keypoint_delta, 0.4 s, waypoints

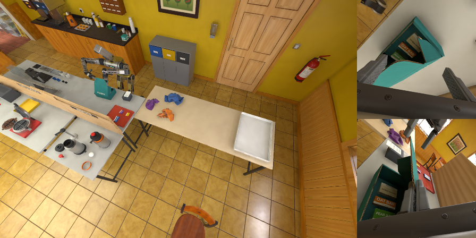R -1313 1480 1610, 81 19 -56, -17 -83 -52, 2. L -1101 1465 1528, -24 97 -4, 28 3 -96, 108. Base. Camera 1733, -1 86 51, 100 1 0

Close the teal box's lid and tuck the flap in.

R508551527493465478499467497 L414510488498523552588484557 B500500500
